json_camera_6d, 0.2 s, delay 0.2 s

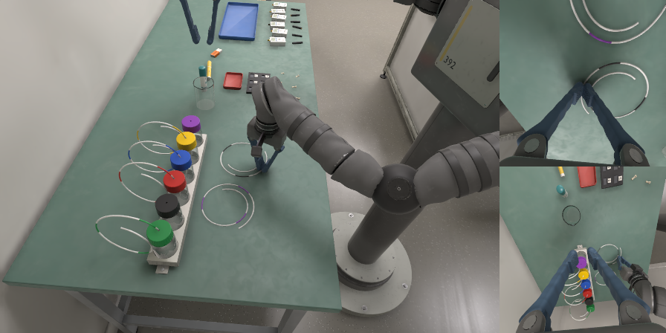R -126 -349 800, -3 64 77, 100 7 -2, 20. L 41 -2 884, -3 64 77, -88 -38 28, 0. Camera 1490, 3 -64 -77
{"right": {"position": [-0.126, -0.349, 0.800], "rotation": [0.070, -0.769, 0.636, 0.997, 0.072, -0.022], "gripper": 0.020}, "left": {"position": [0.041, -0.002, 0.884], "rotation": [-0.473, 0.668, -0.575, -0.880, -0.382, 0.281], "gripper": 0.000}}

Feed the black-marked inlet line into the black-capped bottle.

{"right": {"position": [-0.126, -0.349, 0.800], "rotation": [0.070, -0.769, 0.636, 0.997, 0.072, -0.022], "gripper": 0.021}, "left": {"position": [0.064, -0.011, 0.894], "rotation": [-0.139, 0.759, -0.636, -0.990, -0.128, 0.064], "gripper": 0.000}}
